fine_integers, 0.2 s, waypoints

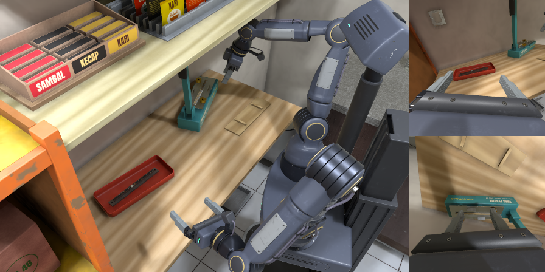R 420 -344 170, 34 5 -94, -15 99 0, 60. L 365 295 153, 81 -58 -13, -59 -76 -27, 110. Base. Camera 176 830 998, 20 -69 -70, -96 -28 0
42001,-34391,17009,-2037,27828,312,6032,36451,29457,15327,19894,-9617,19076,11000,0,0,0

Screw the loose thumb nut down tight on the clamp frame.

done
